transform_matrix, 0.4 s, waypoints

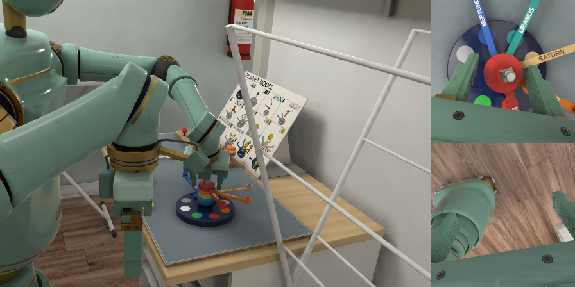R 338 -367 245, 0 0 -100, 0 -100 0, 110. L 511 109 96, 12 48 -87, 97 -25 0, 56. Base. Camera 353 -890 601, 16 92 -36, 99 -15 7
right matrix: 1.000 0.000 0.002 0.338 0.000 -1.000 0.001 -0.367 0.002 -0.001 -1.000 0.245; gripper: 0.110
left matrix: 0.218 0.969 0.118 0.511 0.842 -0.248 0.479 0.109 0.493 -0.005 -0.870 0.096; gripper: 0.056
base: 0.000 0.000 0.000

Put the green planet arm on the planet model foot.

left matrix: 0.220 0.969 0.116 0.512 0.842 -0.249 0.478 0.107 0.492 -0.007 -0.870 0.097
